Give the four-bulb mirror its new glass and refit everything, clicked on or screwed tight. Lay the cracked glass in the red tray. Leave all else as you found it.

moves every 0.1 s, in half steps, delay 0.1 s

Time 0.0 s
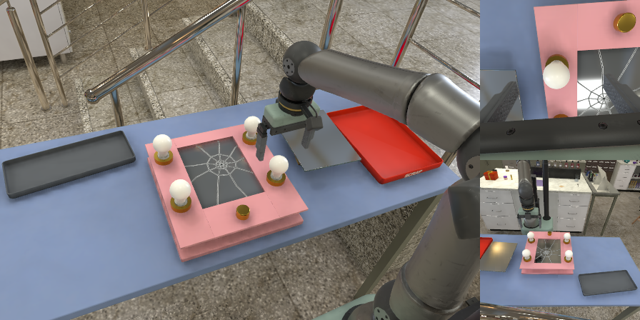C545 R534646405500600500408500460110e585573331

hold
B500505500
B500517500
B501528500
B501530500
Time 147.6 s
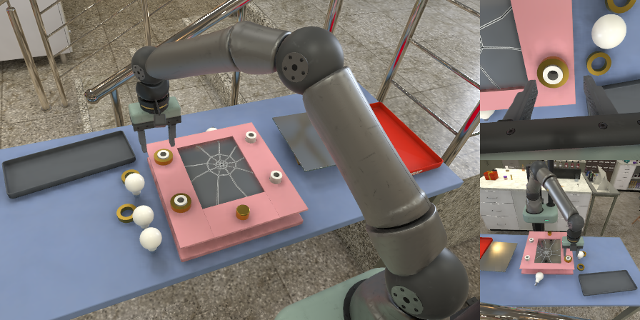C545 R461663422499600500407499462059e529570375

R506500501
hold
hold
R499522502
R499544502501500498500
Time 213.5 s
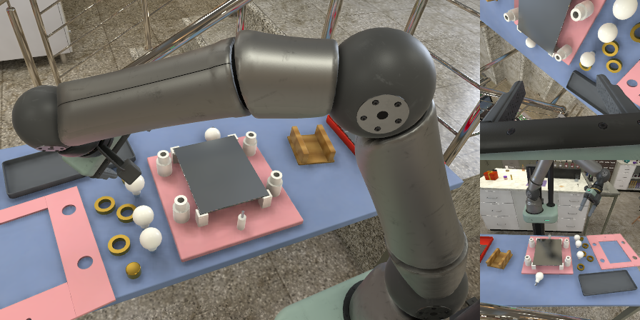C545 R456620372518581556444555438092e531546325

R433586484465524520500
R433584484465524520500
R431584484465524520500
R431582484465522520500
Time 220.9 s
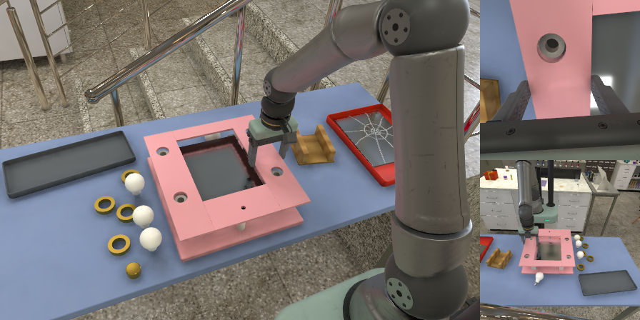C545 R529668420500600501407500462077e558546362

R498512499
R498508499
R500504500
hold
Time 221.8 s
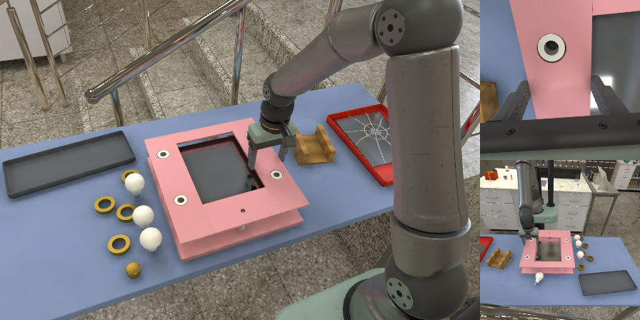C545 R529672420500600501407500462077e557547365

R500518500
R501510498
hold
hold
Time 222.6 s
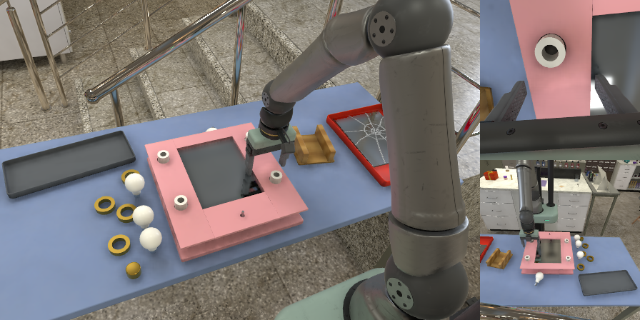C545 R529676419500600501407500462094e556549366

hold
hold
hold
R500476500
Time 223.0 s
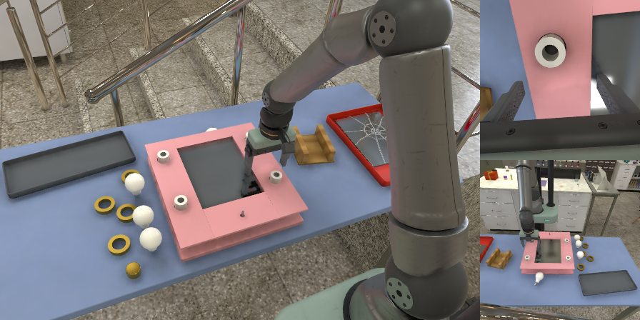C545 R529676420500600501407500462094e556549366

R495454496500500500497
R478450480
R457462462500502500492
R439478444500506500500
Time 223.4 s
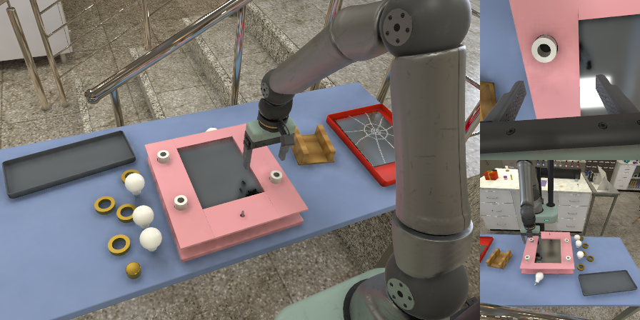C545 R526667417499600501407500462083e558545361

R429494433500508500490
R425500431500508500500
R423500430500508500491
R424500428500508500500
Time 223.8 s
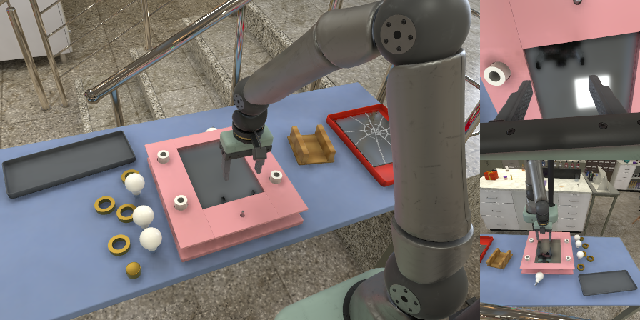C545 R510665402500600501405500468064e553543353

R424500428498508499490
R426500429498508499500
R426500429500510500490
R424500428500510500500
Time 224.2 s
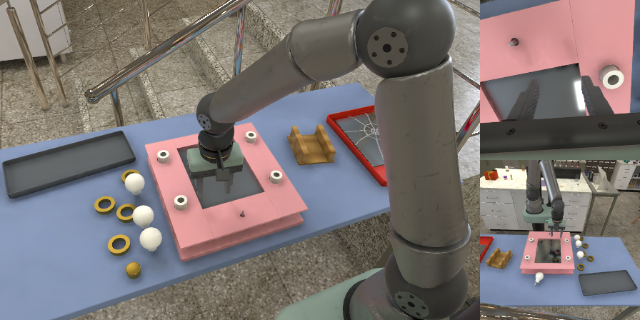C545 R492665384500600501403501475044e544544346

R421502429499508502500
R423502430499508502500
R426500429500508500500
R424500428500508500500
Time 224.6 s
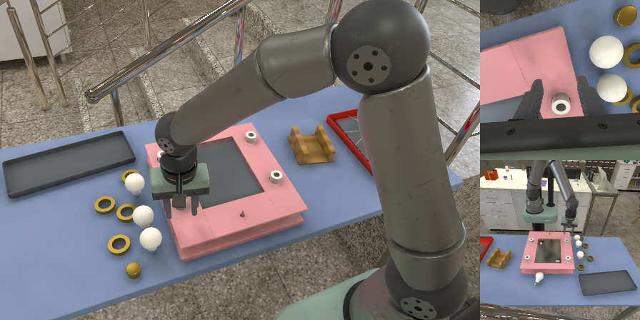C545 R475666369500600501402501482044e536546341

R424500428499508502500
R426502429499508502500
R429508433500506500500
R449536452
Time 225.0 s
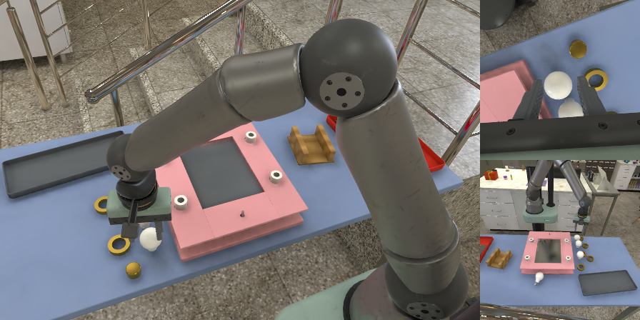C545 R460666355500600501401500487044e529549337

R473562476
R490564493
R496550498
R500528500
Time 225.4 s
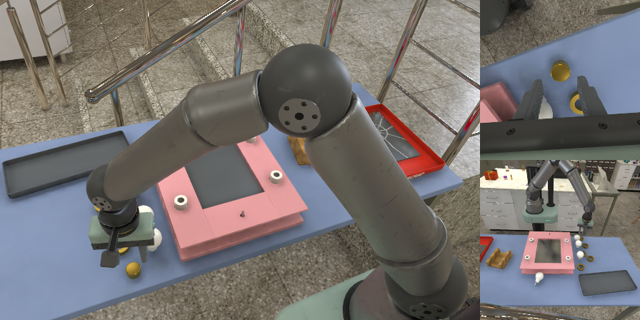C545 R455678350500600501401501487044e519556335

hold
hold
hold
R500520500
R500540500497502501500
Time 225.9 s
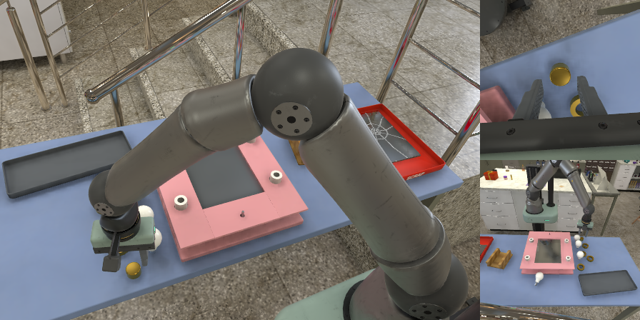C545 R455680350500600501401500487044e517558336

R499546502
R500538500500500500500
R500522500
R500508500
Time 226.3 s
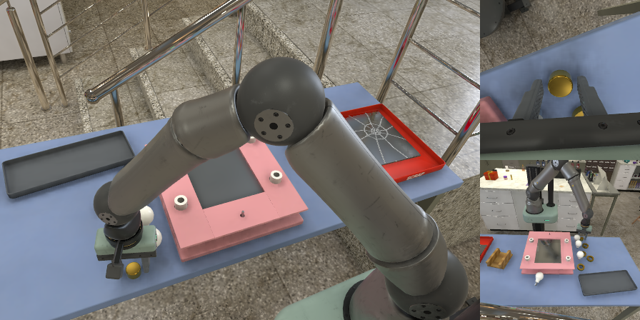C545 R455689350500600500401500488044e513562337

hold
R500500500500500500460
R500500500500500500460
R500500500500500500460
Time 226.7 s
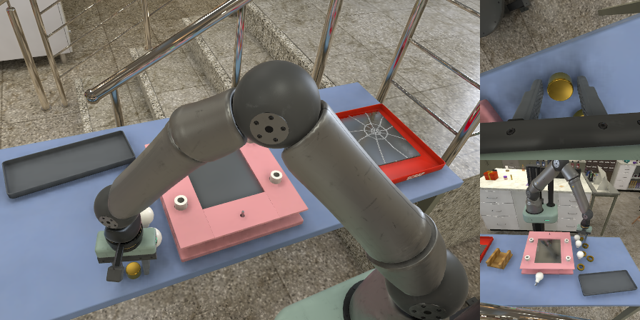C545 R455690350500600500401500488044e513563338

R500500500500500500490
R500500500500500500490
R500500500500500500490
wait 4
R500472500
R500444500
R501426498
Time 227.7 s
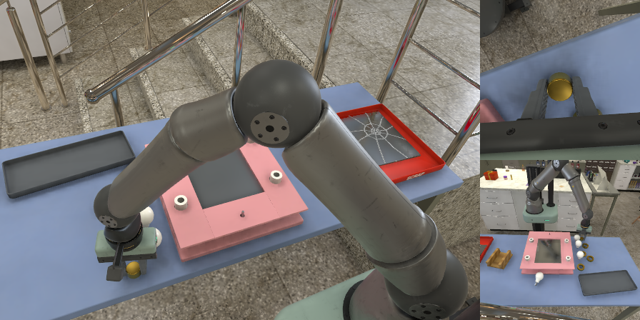C545 R455688350500600500401500488031e514561337

R504422502
R521422511500498500500
R544428523500494500500
R568452534500492500500
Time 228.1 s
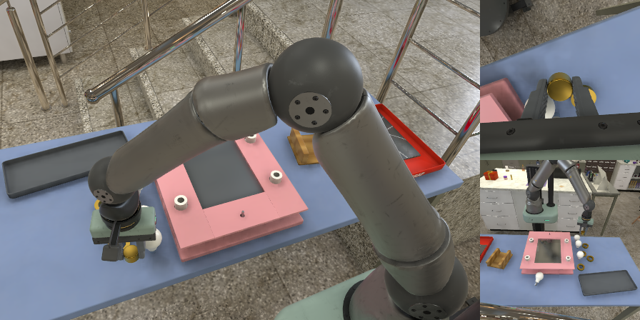C545 R458669352499600500401499487031e527550335

R582478542500490500500
R590490545499488497500
R591492546499488497500
R590494545500488500500
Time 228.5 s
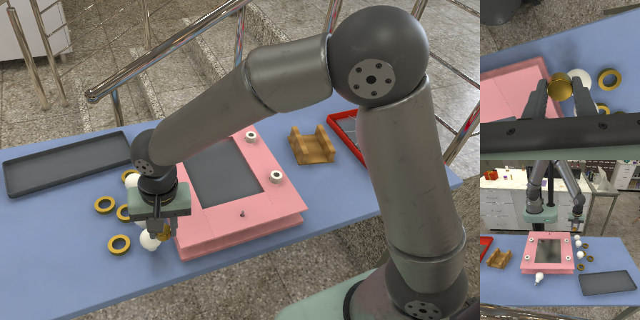C545 R473664360500600500402500480031e537544337

R590496545500488500500
R590494545501490498500
R590494545501490498500
R588494544500488500500
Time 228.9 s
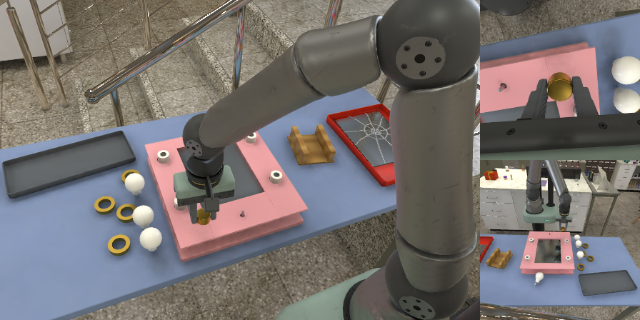C545 R496662371500600500405500470031e552539338

R582494542500488500500
R565496532501492498500
R543498521501494498500
R521500511
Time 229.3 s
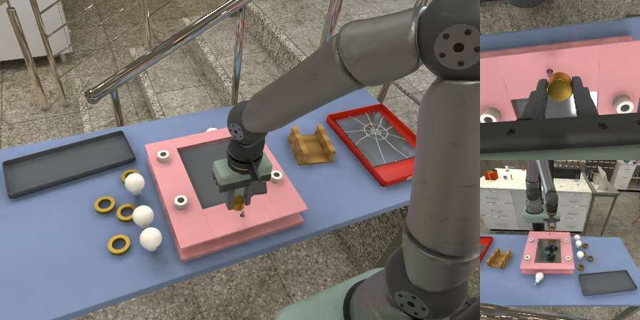C545 R512661379500600500407500463031e559537338

hold
hold
hold
R498520499
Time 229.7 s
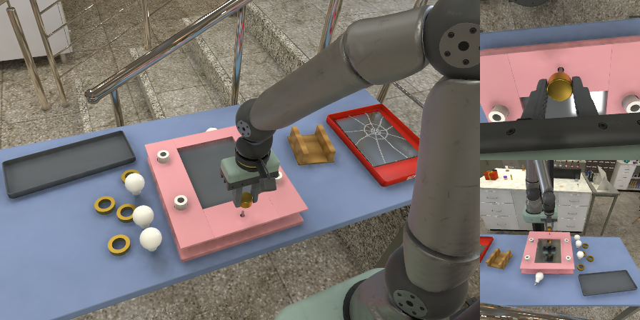C545 R513661380500600500407500462031e559537338

R497538501
R497540501
R498532499
R498526499
